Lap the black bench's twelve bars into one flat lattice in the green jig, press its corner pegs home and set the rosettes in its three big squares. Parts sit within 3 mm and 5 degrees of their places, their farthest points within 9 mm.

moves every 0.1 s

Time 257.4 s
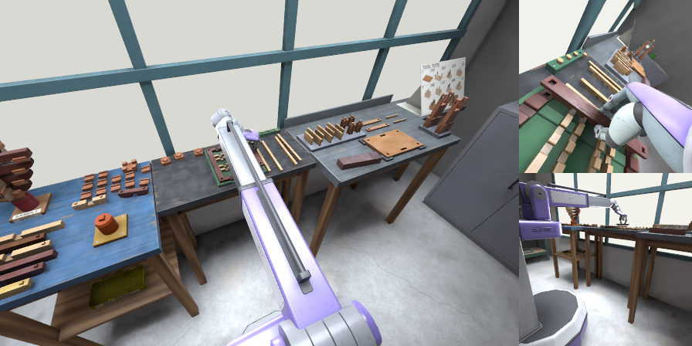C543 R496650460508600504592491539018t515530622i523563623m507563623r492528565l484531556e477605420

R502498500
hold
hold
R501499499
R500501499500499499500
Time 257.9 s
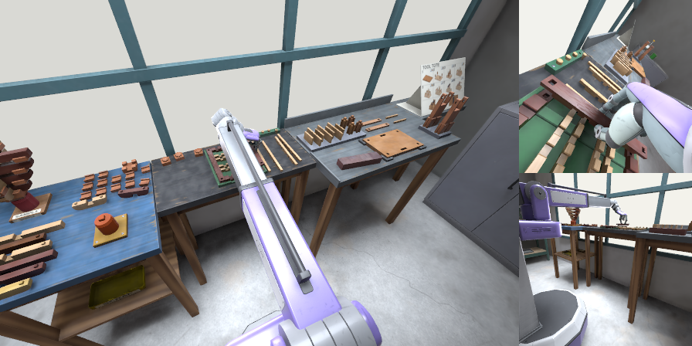C543 R496650460508600504592491539018t515530622i523563623m507563623r492528565l484531556e477605421

R500504499499498499500
R500506499
R501506499
R501505499
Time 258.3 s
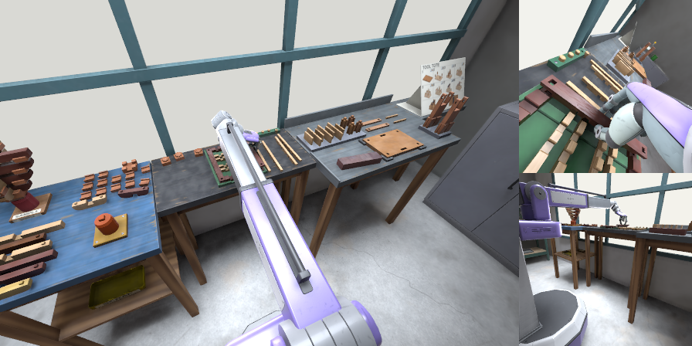C543 R496653460509600503591491541018t515530622i523563623m507563623r492528565l484531556e477607420

R501505499
R500504499
R500503499
R500502499
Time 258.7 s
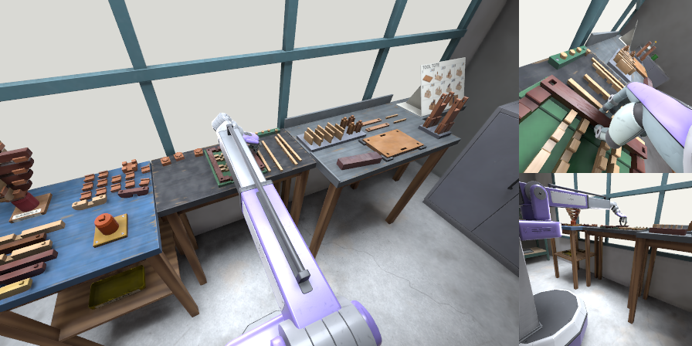C543 R496655460509600503591491541018t515530622i523563623m507563623r492528565l484531556e477609420

R499501498
R499500498499500501500
R500501499498500504500
R502502500497500506500
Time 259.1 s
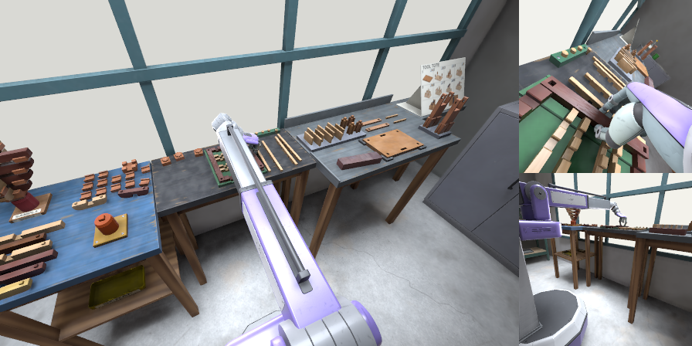C543 R495656460507600502591493541018t515530622i523563623m507563623r492528565l484531556e477609421

R503502500498500506500
R503501500498500504500
hold
hold
